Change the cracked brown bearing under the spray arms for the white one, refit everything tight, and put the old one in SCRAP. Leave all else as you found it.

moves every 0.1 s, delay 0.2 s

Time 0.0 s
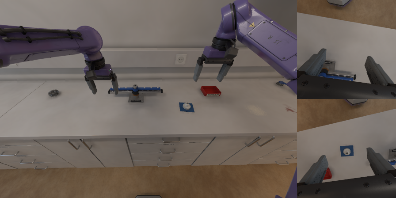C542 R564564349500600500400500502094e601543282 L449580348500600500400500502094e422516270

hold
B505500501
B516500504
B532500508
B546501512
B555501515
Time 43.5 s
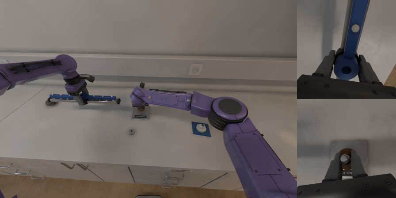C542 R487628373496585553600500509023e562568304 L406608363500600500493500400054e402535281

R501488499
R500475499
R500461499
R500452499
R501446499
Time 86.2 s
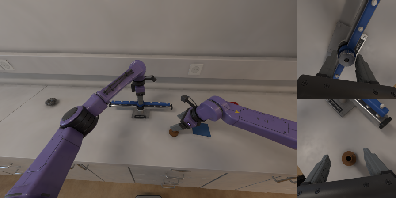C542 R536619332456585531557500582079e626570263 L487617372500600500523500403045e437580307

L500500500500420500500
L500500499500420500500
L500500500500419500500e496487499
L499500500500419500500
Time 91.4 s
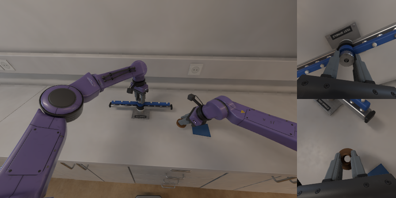C542 R550620339460585535567500575023e629571256 L487617372500600500436500577034e437557304

R579501534500519499500 L500500500500575500500
R579501534500519499500 L500500500500575500500
R579501534500519499500 L500500500500575500500e497514503
R580501534500519500500 L500500500500575500500
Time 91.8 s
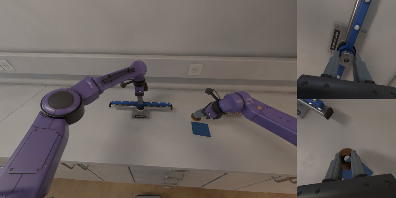C542 R575620349468585542580500560023e631573251 L487617372500600500513500599034e436561305

R580501534500519500500 L500500500500575500500
R580501534500519499500 L500500500500575500500e497515502
R579501534500519499500e495499516 L500500500500575500500
R579500534501519499500e493499522 L500500500500574500500
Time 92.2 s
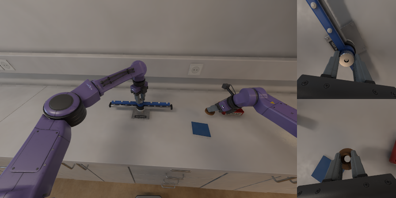C542 R600620360477585548591501542023e630573252 L487617372500600500582500557034e435565306

R578501534501518499500e491501526 L499500500500570500500
R577500533501518499500 L499500500500566500500
R567501528500516499500 L499500500500563500500
R554501523500513499500 L500500500500563500500e500511500
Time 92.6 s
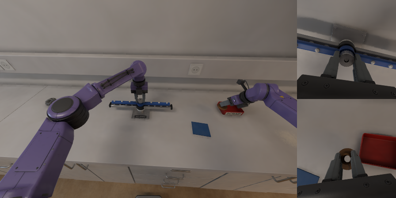C542 R622620369486585551597501526023e629573257 L487617372500600500600500491034e434568307

R535500515501509499500 L499500499500562500500
R519499509 L499500499500560500500
L499500499500550500500
R502499502500501500500 L499500499500538500500
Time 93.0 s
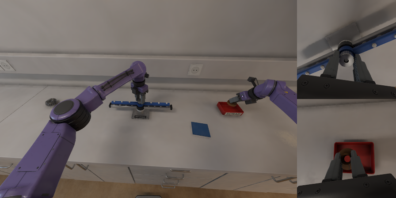C542 R642621377494585553599500510023e624573267 L487618372500600500566500425036e434572307

L499500500500523500500
hold
hold
hold
